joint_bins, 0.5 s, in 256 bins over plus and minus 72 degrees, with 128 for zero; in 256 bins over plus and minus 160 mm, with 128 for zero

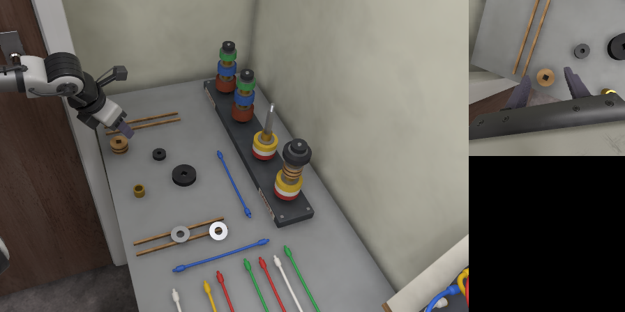R joints -97 95 97 126 -76 -60 145, 658 224 884, 43 1 -90, 3 -100 0, 60. Torso joints 631. Base. Camera 250 -369 1555, 57 36 -74, 61 -79 8

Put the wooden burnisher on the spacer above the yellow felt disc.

127 126 131 127 131 129 129 140 128 128 128 128
